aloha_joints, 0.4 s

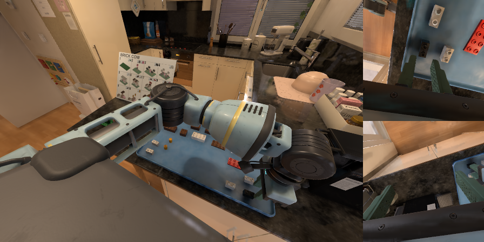R joints 5 118 45 135 128 -89 59, 289 -286 1168, 0 0 -100, 0 100 0, 110. L joints 108 -3 -91 92 88 -88 13, 380 -103 972, 0 -1 -100, 99 15 0, 27. Torso joints 462. Base. Head 30 43. Camera 151 41 1384, 64 36 -68, 49 -87 0
[1.879, -0.045, -1.597, 1.604, 1.536, -1.541, 0.230, 0.25, 0.080, 2.055, 0.786, 2.349, 2.235, -1.555, 1.028, 1.00, 0.462, 0.000, 0.000, 0.000, 0.518, 0.750]

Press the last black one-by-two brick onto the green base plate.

[1.876, -0.032, -1.600, 1.623, 1.537, -1.544, 0.226, 0.25, 0.080, 2.056, 0.786, 2.349, 2.235, -1.555, 1.028, 1.00, 0.462, 0.000, 0.000, 0.000, 0.517, 0.750]
